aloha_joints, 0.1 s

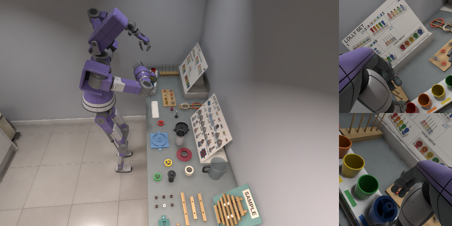R joints 74 -4 -94 101 -150 88 -96, 332 193 987, 0 0 -100, 93 36 0, 57, tips 15 11 125, 24 83 126, 6 83 126, -10 40 66. L joints 52 124 -46 130 107 -41 6, 293 390 1193, 0 0 -100, -98 17 0, 26, tips 15 -26 124, 23 -68 125, 6 -67 125, -10 -40 66. Torso joints 539. Base. Camera 320 -1226 2070, 9 69 -72, 99 -9 4
[0.905, 2.167, -0.797, 2.275, 1.873, -0.713, 0.096, 0.28, 0.015, -0.026, 0.124, 0.023, -0.068, 0.125, 0.006, -0.067, 0.125, -0.010, -0.040, 0.066, 1.291, -0.065, -1.647, 1.756, -2.622, 1.532, -1.675, 0.59, 0.015, 0.011, 0.125, 0.024, 0.083, 0.126, 0.006, 0.083, 0.126, -0.010, 0.040, 0.066, 0.539, 0.000, 0.000, 0.000]

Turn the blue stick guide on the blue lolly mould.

[0.906, 2.167, -0.797, 2.275, 1.874, -0.713, 0.095, 0.27, 0.014, -0.026, 0.124, 0.023, -0.068, 0.125, 0.006, -0.067, 0.125, -0.010, -0.040, 0.066, 1.253, -0.117, -1.626, 1.705, -2.658, 1.643, -1.571, 0.59, 0.015, 0.011, 0.125, 0.023, 0.082, 0.125, 0.006, 0.082, 0.126, -0.010, 0.040, 0.066, 0.538, 0.000, 0.000, 0.000]
